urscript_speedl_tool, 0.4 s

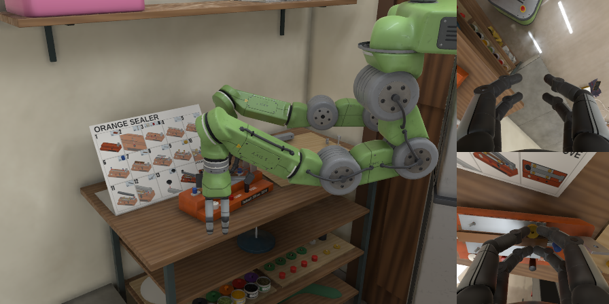R -11 627 1354, -1 100 0, 61 0 79, 9, tips 18 -11 145, 18 14 146, -18 7 143, -18 -7 143. L -32 572 919, 0 100 0, 4 0 -100, 35, tips 18 25 147, 18 -25 147, -18 -25 147, -18 25 147. Base. Camera 716, 0 38 92, 100 1 0

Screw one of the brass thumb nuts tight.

speedl(in_tool([0.013, -0.026, 0.000, 0.00, 0.01, 2.22]), a=5) # right
rq_move(255) # right
set_thumb([0.001, -0.003, 0.002]) # right
set_index([0.000, 0.007, 0.004]) # right
set_middle([0.000, 0.005, 0.004]) # right
set_ring([0.000, -0.006, 0.004]) # right
speedl(in_tool([0.000, 0.000, 0.000, 0.00, 0.00, 0.00]), a=5) # left
rq_move(184) # left
set_thumb([0.000, 0.000, 0.000]) # left
set_index([0.000, 0.000, 0.000]) # left
set_middle([0.000, 0.000, 0.000]) # left
set_ring([0.000, 0.000, 0.000]) # left
set_base([0.000, 0.000, 0.000])
